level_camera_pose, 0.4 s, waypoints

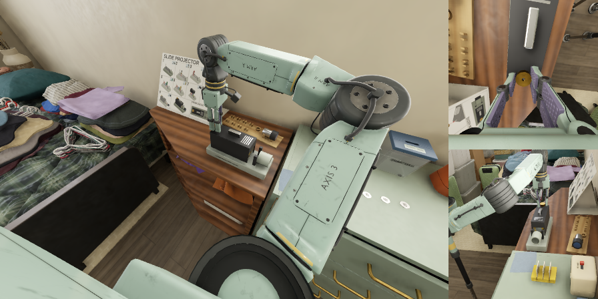R -28 355 476, 0 100 0, -41 0 -91, 27. Camera 1321, 0 72 69, 100 0 0
R493589369500600500459500409027

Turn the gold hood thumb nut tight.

R493589369500600500460500408038
